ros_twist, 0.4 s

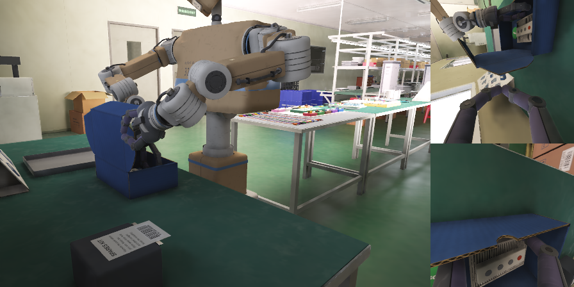R 315 23 830, 0 47 -88, -1 88 47, 43, tips 0 -29 145, 0 30 147. L 489 193 1008, 11 -92 -37, 7 38 -92, 0, tips 0 7 145, 0 -7 145. Base. Camera 815 895 1159, -65 -73 -23, -75 66 1

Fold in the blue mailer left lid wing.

right_twist: {linear: {x: 0.000, y: 0.000, z: 0.000}, angular: {x: 0.00, y: 0.00, z: 0.00}}
right_gripper: {position: 0.064}
right_thumb: {thumb_x: 0.000, thumb_y: 0.000, thumb_z: 0.000}
right_index: {index_x: 0.000, index_y: 0.000, index_z: 0.000}
left_twist: {linear: {x: -0.013, y: -0.045, z: -0.138}, angular: {x: -0.02, y: 0.02, z: -0.01}}
left_gripper: {position: 0.004}
left_thumb: {thumb_x: 0.000, thumb_y: 0.002, thumb_z: -0.001}
left_index: {index_x: 0.000, index_y: 0.000, index_z: 0.001}
cmd_vel: {linear: {x: 0.000, y: 0.000}, angular: {z: 0.000}}
